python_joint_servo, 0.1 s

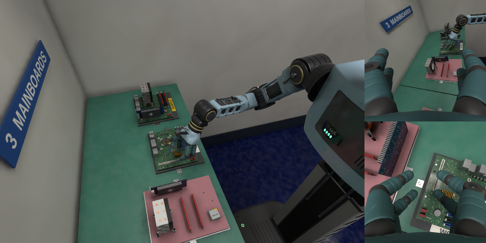R joints -4 34 -2 115 37 -71 87, 494 -288 94, 54 17 -83, 32 -95 1, 35, tips 19 -26 131, 19 26 131, -19 22 130, -19 -21 130. L joints 10 33 27 123 -73 86 -147, 425 224 418, 38 -91 -18, -88 -30 -36, 112, tips 19 66 131, 19 -66 131, -19 -66 131, -19 66 131. Torso joints 791. Base. Camera 611 205 813, -18 -67 -72, -96 27 -1
right.servo_j([-0.076, 0.596, -0.026, 2.004, 0.641, -1.241, 1.511])
right.gripper.move(0.035)
right.move_thumb(0.019, -0.026, 0.131)
right.move_index(0.019, 0.026, 0.131)
right.move_middle(-0.019, 0.022, 0.130)
right.move_ring(-0.019, -0.021, 0.130)
left.servo_j([0.181, 0.575, 0.476, 2.143, -1.270, 1.503, -2.562])
left.gripper.move(0.112)
left.move_thumb(0.019, 0.066, 0.131)
left.move_index(0.019, -0.066, 0.131)
left.move_middle(-0.019, -0.066, 0.131)
left.move_ring(-0.019, 0.066, 0.131)
torso.move(0.791)
base.move(0.000, 0.000, 0.000)

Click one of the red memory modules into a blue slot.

right.servo_j([0.202, 0.622, -0.266, 1.917, 0.791, -1.484, 1.313])
right.move_middle(-0.019, 0.026, 0.131)
right.move_ring(-0.019, -0.026, 0.131)
left.servo_j([0.181, 0.576, 0.477, 2.144, -1.268, 1.504, -2.560])
